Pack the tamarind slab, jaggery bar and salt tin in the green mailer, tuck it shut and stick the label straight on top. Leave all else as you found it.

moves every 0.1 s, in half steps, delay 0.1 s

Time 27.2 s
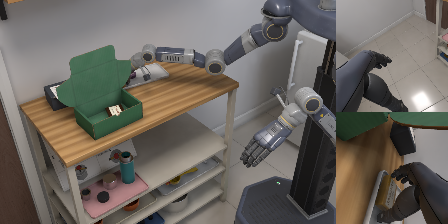C535 R437737654471587541408487462085t515497625i521596626m504599625r488598621l473597606e551703641 L571709494486597517585503553096t515512623i521394624m504394625r487393622l472396602e653717487

Rt500509500i500490500m500488500r500489500l500493503
Rt500504499i500496499m500493500r500497500l500498501
Rt500503500i500499500m500502500r500499500l500499500
Rt500510501i500497501m500503500
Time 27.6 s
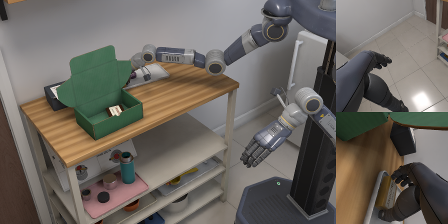C535 R437737654471587541408487462071t515503625i521590625m504589625r488588621l472591609e551703641 L571709494486597517585503553096t515512623i521394624m504394625r487393622l472396602e653717487

Rt501515501i500493501m501500500
Ri500492501m500498500
Rt501513499i499487500m500496500r500498500l500498501
R502498501
